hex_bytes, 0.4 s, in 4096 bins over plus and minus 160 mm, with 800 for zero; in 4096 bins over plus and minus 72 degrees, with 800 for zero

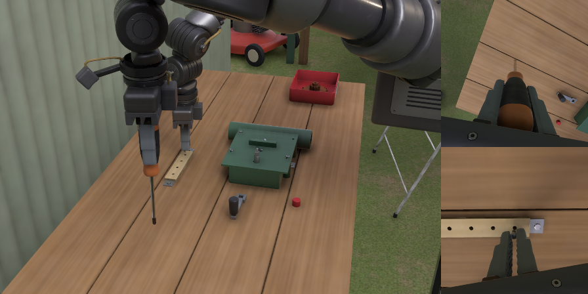R -96 681 1222, -1 100 1, 4 -1 100, 8. L -114 428 749, 0 100 0, 3 0 100, 29. Base. Camera 721, -1 49 87, 100 1 0

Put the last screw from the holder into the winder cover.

63D80B52D8087FC428FFF800800800800800800FF2800800800
